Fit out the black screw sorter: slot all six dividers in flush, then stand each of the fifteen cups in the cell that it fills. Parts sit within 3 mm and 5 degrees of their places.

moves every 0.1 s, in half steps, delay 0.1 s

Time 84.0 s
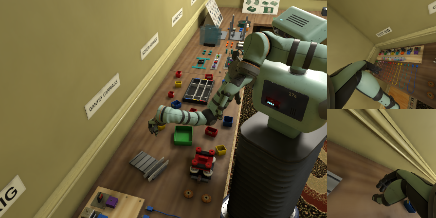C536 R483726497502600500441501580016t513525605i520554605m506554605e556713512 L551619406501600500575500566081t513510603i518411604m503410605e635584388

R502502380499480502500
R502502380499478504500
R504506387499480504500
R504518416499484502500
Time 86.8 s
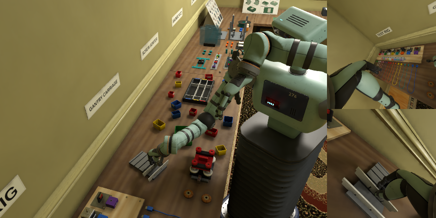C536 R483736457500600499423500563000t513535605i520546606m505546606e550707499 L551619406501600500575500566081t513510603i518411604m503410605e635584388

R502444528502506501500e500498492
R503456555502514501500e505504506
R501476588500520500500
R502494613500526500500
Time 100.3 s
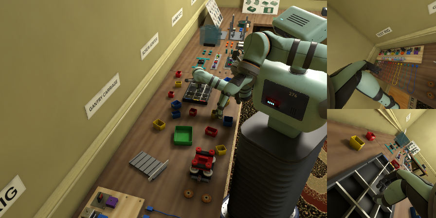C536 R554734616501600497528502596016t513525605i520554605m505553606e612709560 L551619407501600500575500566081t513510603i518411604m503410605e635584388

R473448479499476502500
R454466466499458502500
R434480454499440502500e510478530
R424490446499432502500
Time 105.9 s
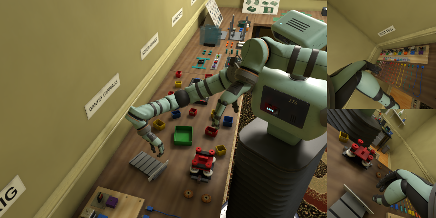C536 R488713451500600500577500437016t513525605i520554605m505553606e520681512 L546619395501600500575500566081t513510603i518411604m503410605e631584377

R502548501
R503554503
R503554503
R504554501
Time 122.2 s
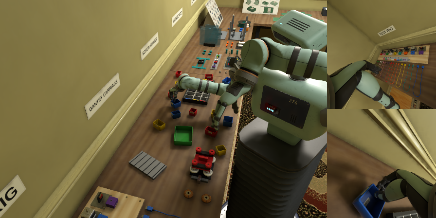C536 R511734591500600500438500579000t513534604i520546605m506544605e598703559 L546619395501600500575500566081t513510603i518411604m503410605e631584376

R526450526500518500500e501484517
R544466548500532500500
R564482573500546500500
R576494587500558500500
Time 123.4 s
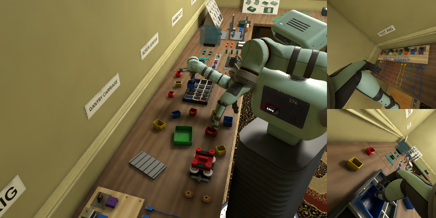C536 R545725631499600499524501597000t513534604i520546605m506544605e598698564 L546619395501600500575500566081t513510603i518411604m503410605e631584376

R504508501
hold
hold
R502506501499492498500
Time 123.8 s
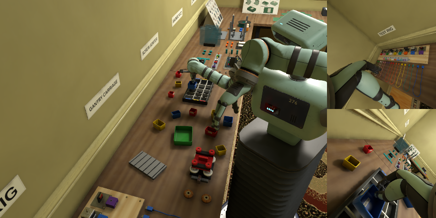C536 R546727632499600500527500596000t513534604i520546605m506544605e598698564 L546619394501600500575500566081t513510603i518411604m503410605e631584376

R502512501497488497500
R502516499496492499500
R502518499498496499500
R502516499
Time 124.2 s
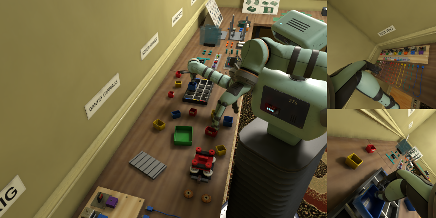C536 R546729632501600498521502598000t513534604i520546605m506544605e599697564 L546619395501600500575500566081t513510603i518411604m503410605e631584376

R501514498t500511496i499496498m499493496
R502512501
R502512501
hold
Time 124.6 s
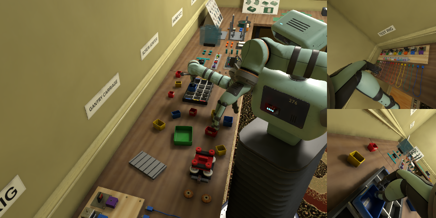C536 R546732632501600498520502598000t513534604i520546605m506544605e600698564 L546619395501600500575500566081t513510603i518411604m503410605e631584376

hold
hold
R502504499
R502510499
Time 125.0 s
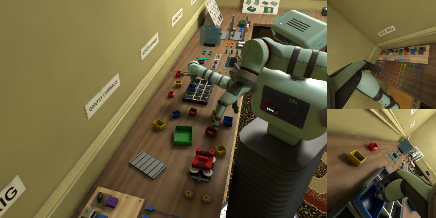C536 R546733632501600498520502598000t513534604i520546605m506544605e600698564 L546619395501600500575500566081t513510603i518411604m503410605e631584376

R502516499
R500520500t500508497i500497499m499495497
R500516500t500503499i500499500m500498499
R502510501t500499500i500501500m500501500
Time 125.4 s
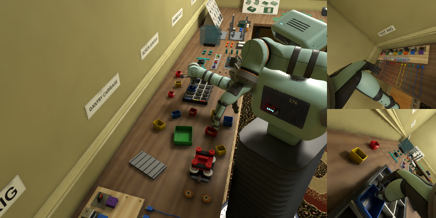C536 R546736632501600498520502598000t513533605i520546605m506544605e600699563 L546619395501600500575500566081t513510603i518411604m503410605e631584376

R502506499t500499500i500501500m500501500
Rt500499500i500502500m500502500
Rt500498500i500503500m500503500
Rt500494500i500506500m500508500
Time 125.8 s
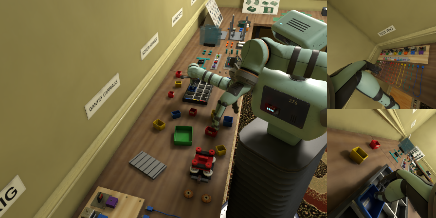C536 R546737632501600498520502598003t513532605i520548605m506546605e600699563 L546619394501600500575500566081t513510603i518411604m503410605e631584376

Rt500494500m500509500
R502500501i500503500m500506500
R502488501
R501474498
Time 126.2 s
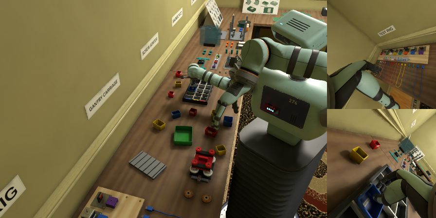C536 R546737632501600498520502598015t513526605i520553605m506554605e600699563 L546619395501600500575500566081t513510603i518411604m503410605e631584376

R491460495500502500500
R477452493500504500500
R446464484502508501500
R414482475502510501500e416500502
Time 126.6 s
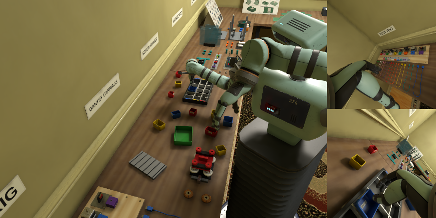C536 R541728630501600498523501597016t513526605i520553605m506554605e597698564 L546619395500600500575500566081t513510603i518411604m503410605e631584376

R389496467502514501500e395496496
R379504464502516501500e383490488
R394512469502514501500e396484486
R418518476501510502500
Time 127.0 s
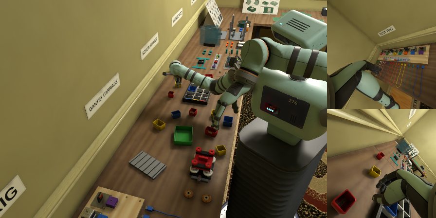C536 R517727624501600499533500594016t513526605i520553605m506554605e575698563 L546619395501600500575500566081t513510603i518411604m503410605e631584376

R455520485501506502500
R483520493
hold
R502504501
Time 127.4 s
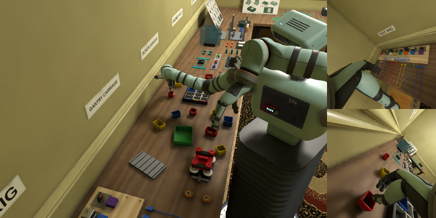C536 R507731621500600500537500593016t513526605i520553605m506554605e563695561 L546619394501600500575500566081t513510603i518411604m503410605e631584376

hold
hold
R504510499
R504518499
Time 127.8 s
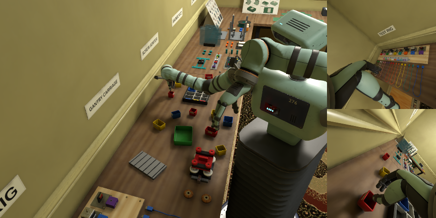C536 R507732621500600500537500593016t513526605i520553605m506554605e563695561 L546619394501600500575500566081t513510603i518411604m503410605e631584376

R506524502
R506526502t500504500i500499501m500498501
R504524499t500506500i500496501m500496501
R504518499t500506500i500495500m500495500
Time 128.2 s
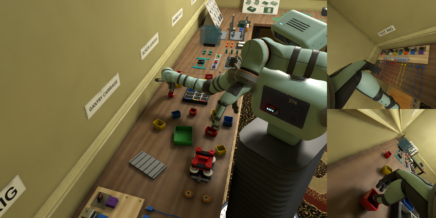C536 R508737621500600500537500593014t513527605i520553606m506553606e564696560 L546619395501600500575500566081t513510603i518411604m503410605e631584376

R504510499t500506500i500493500m500494500
Rt500505500i500493500m500494500
Rt500505500i500494500m500494500
Rt500502499i499497499m499498499
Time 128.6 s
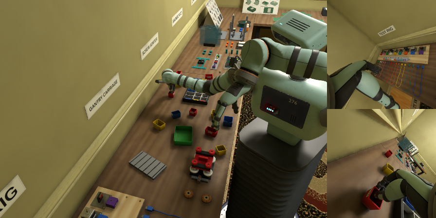C536 R508739621500600500537500593001t513533605i521546606m506547606e564696560 L546619394501600500575500566081t513510603i518411604m503410605e631584376

Rt500507497i498496498m499498498
Rt501511495i498496497m499497497
R500498500t501513495i499495498m500495497
R502486501
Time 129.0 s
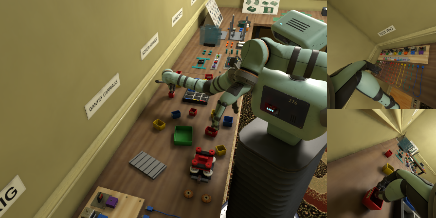C536 R508739621500600500537500593000t513534604i520545605m505546605e564696560 L546619395501600500575500566081t513510603i518411604m503410605e631584376

R504472501t501511496i499494498
R504452499
R507438496e501496504
R528442490
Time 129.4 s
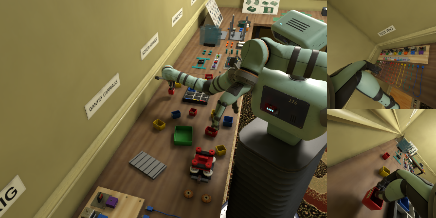C536 R508731621500600500536500593000t513534604i520545606m506546605e564696560 L546619395501600500575500566081t513510603i518411604m503410605e631584376

R554456480
R584476469
R607492461500500500500
R614500459e579550457
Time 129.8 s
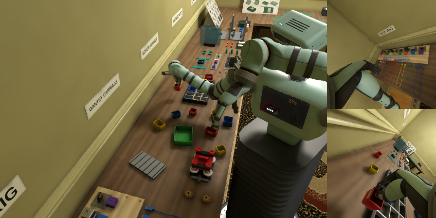C536 R522722615499600500536500593000t513534604i520545606m506546605e572702557 L546619395501600500575500566081t513510603i518411604m503410605e631584376

R612502458e579540457
R613504456e579534450
R615506457499500498500e582528447
R601512461e579518452
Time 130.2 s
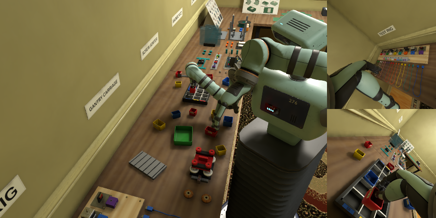C536 R546722606499600501536500593000t513534604i520545606m506546605e591712547 L546619394501600500575500566081t513510603i518411604m503410605e631584376

R580518469498500499500e571508463
R549522483e549500477
R523524492
R509516498
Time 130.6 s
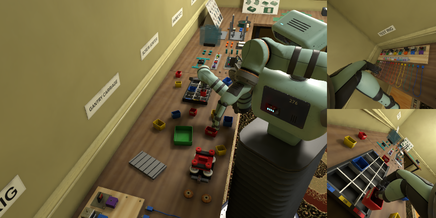C536 R561725600499600500535500594000t513534604i520545606m506546605e607714538 L546619394501600500575500566081t513510603i518411604m503410605e631584376

hold
hold
hold
R501506498502504499500t502511496m499495498
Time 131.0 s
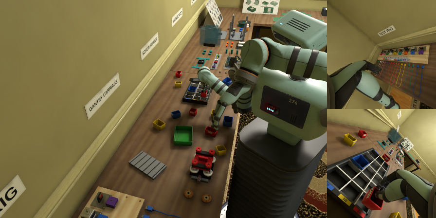C536 R561727600499600500536500593000t513534604i520545606m506546605e608714538 L546619395501600500575500566081t513510603i518411604m503410605e631584376

R501510498504508499500
R502516499
R502520499500504500500
R502516501500502500500
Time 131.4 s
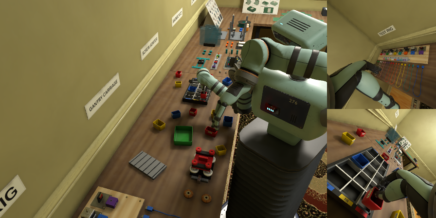C536 R561729600500600502539498592000t513534604i520545606m505546605e608714537 L546619394501600500575500566081t513510603i518411604m503410605e631584376

R502514501
R504514499
R502512499
R502508501
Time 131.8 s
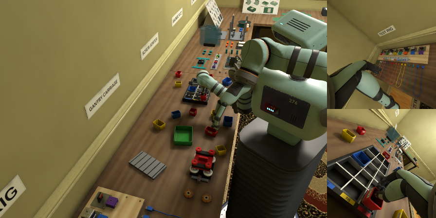C536 R561732600500600502540498592000t513534604i520545606m505546605e609714536 L546619395501600500575500566081t513510603i518411604m503410605e631584376

hold
hold
hold
R502506499
R502510499
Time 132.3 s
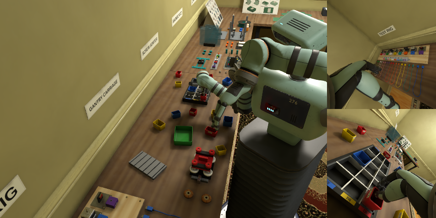C536 R561733600500600502540498592000t513534604i520545606m505546605e609714536 L546619395501600500575500566081t513510603i518411604m503410605e631584376

R502516501
R502518501t502508497i499496498m500496498
R502516501t501503499i500499499m500499499
R502512501t500499500i500501500m500501500
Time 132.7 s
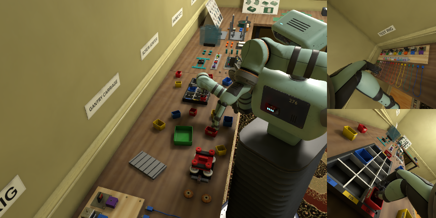C536 R561736600500600502540498592000t513534604i521545605m506546605e610714536 L546619395501600500575500566081t513510603i518411604m503410605e631584376

R502508499t500499500i500501500m500501500
Rt500498500i500502500m500502500
Rt500498500i500503500m500503500
Rt500495500i500506500m500507500
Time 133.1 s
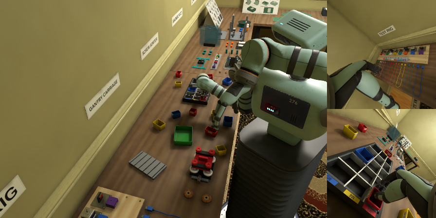C536 R561737600500600502540498592003t513532604i521547605m506548605e611714536 L546619394501600500575500566081t513510603i518411604m503410605e631584376

Rt500494500i499506500m500509501
Rt500495500
Rm500501500
R502498501t500498500m500498500
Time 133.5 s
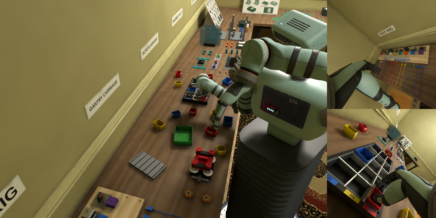C536 R561737600500600502540498592016t513526604i520553605m506556606e611714536 L546619395501600500575500566081t513510603i518411604m503410605e631584376

R502486501
R503472503e493500508
R512456510500502500500e490498514
R525452522500504500500
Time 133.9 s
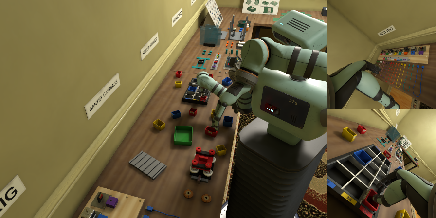C536 R561733601500600502540498592016t513525604i520553605m506554605e610714537 L546619394501600500575500566081t513510603i518411604m503410605e631584376

R545466547500506500500
R565484571500510500500
R580496584500512500500e541462543
R588502591499514502500e547454547
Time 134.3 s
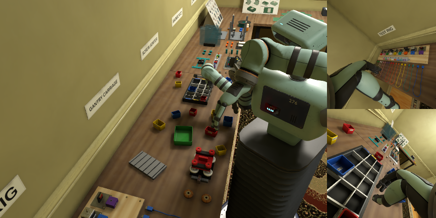C536 R572726613500600501545499589016t513525604i520553605m506554605e612711542 L546619394501600500575500566081t513510603i518411604m503410605e631584376

R592502598499514502500e542452548
R593504600500514500500e533450549
R592504598500514500500e525448549
R589502593502514501500e517446549
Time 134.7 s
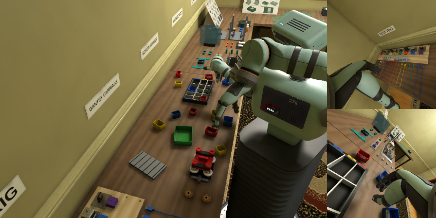C536 R592727634500600500555500584016t513525604i520553605m506554605e621700553 L546619395500600500575500566081t513510603i518411604m503410605e631584376

R587502592502514501500
R585506588502514499500
R572514575502512499500
R554520556502508501500
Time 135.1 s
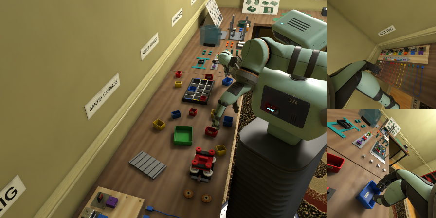C536 R610728654500600499563501577016t513525604i520554605m506554605e622688564 L546619395500600500575500566081t513510603i518411604m503410605e631584376

R531522530
R514520510502502499500
hold
hold
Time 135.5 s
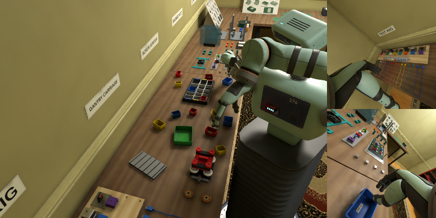C536 R616732660499600500566501575016t513525604i520554605m506554605e619683570 L546619395500600500575500566081t513510603i518411604m503410605e631584376

hold
R502510501
R502518501
R501524498
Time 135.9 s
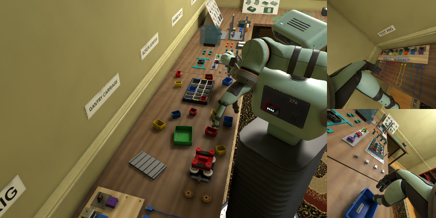C536 R616733660500600500566500575016t513525604i520554605m506554605e619683570 L546619395500600500575500566081t513510603i518411604m503410605e631584376

R501528498500502500500t500503500i500497500m500497500
R502526499t500505500i500495500m500495500
R502518501501500498500t500505500i500495500m500494500
R500510500t500505500i500494500m500494500
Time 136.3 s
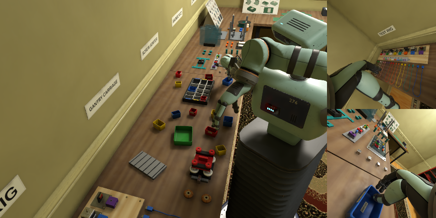C536 R616738660500600500566500575010t513528604i520550606m506550606e617684570 L546619395500600500575500566081t513510603i518411604m503410605e631584376

Rt500504500i500494500m500494500
Rt500504500i500494500m500494500
Rt500505500
Rt500504499i499498499m500498499
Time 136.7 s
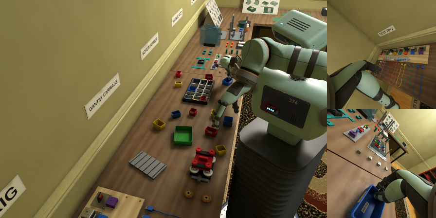C536 R616739660501600500566500575001t513531605i520545606m506544606e616684570 L546619395500600500575500566081t513510603i518411604m503410605e631584376

R501500498t501508497i499497498m499497497
R501498498t501512495i499495497m499495496
R502488501
R502474501i498494498m499494498
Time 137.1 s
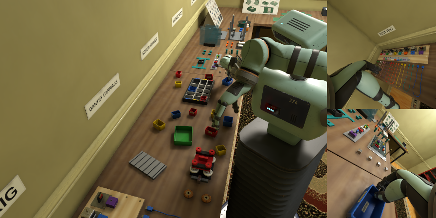C536 R616738660501600500566500575000t513533604i520544605m505544605e616684570 L546619395501600500575500566081t513510603i518411604m503410605e631584376

R501452498t501511496i498494498
R494434498
R473440500500494500500
R446456501500488500500
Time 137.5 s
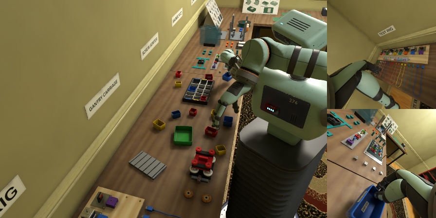C536 R615727660501600500566499575000t513533604i520544605m505544606e619683570 L546619395500600500575500566081t513510603i518411604m503410605e631584376

R414476502500484500500
R386492504499480502500
R372498504498476501500
R365500504500472500500
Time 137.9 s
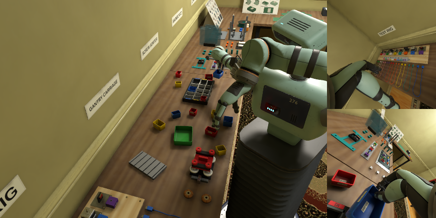C536 R593722661500600500555500584000t513533604i520544605m505544606e613682572 L546619395500600500575500566081t513510603i518411604m503410605e631584376

R370500503500474500500
R378500504499476502500
R397506503501478502500
R420514502499484502500
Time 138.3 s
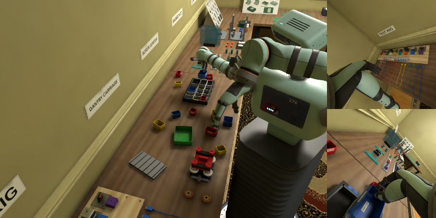C536 R565722662500600500537500593000t513533604i520544605m505544606e598681577 L546619395500600500575500566081t513510603i518411604m503410605e631584376

R452520500499490502500
R481520501
R498512499
hold
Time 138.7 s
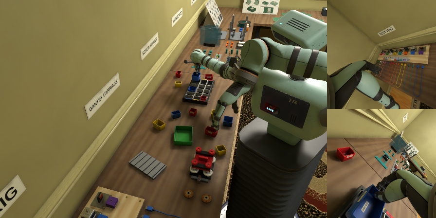C536 R556726663500600500531500595000t513533604i520544605m505544606e589680577 L546619395501600500575500566081t513510603i518411604m503410605e631584376

hold
R502500499
hold
R502506499496496499500
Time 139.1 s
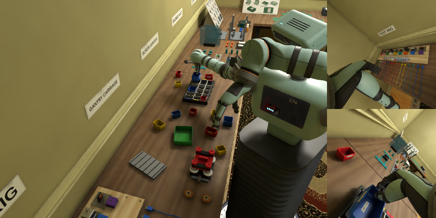C536 R556726663500600500531500595000t513533604i520544605m505544606e589680577 L546619395501600500575500566081t513510603i518411604m503410605e631584376

R504512501494494498500
R502516501496496499500
R502520499
R502518499
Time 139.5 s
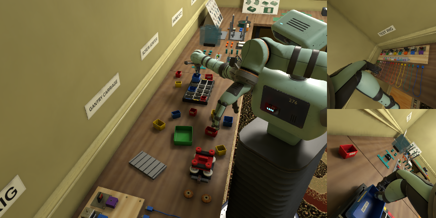C536 R556729663501600497529503596000t513533604i520544605m505544606e588679578 L546619395501600500575500566081t513510603i518411604m503410605e631584376

R502514499
R502512499
R501512498
hold
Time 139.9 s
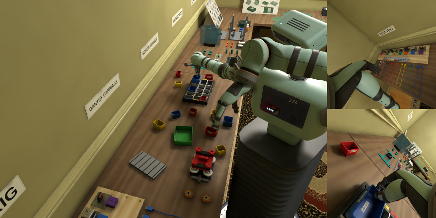C536 R556732663501600497528503596000t513533604i520544605m505544606e587680577 L546619395501600500575500566081t513510603i518411604m503410605e631584376

hold
hold
R502504501
R502510501
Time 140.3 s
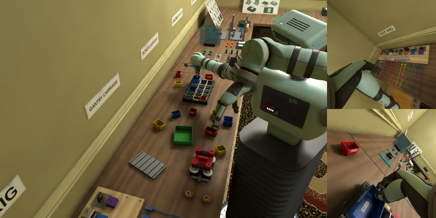C536 R556733663501600497529503596000t513533604i520544605m505544606e587680577 L546619395501600500575500566081t513510603i518411604m503410605e631584376

R502516499
R502518499t500508497i499495498m500495497
R502516499t500503499i500498499m500498499
R502510499t500499500i500501500m500501500
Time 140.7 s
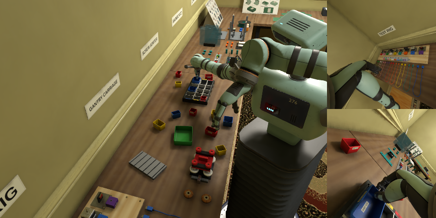C536 R556736663501600497528503596000t512532604i520544605m505543605e585680577 L546619395501600500575500566081t513510603i518411604m503410605e631584376

R502506501i500502500m500502500
Rt500499499i500503500m500503500
Rt500499499i500504500m500503500
Rt500495500i501508501m499508501
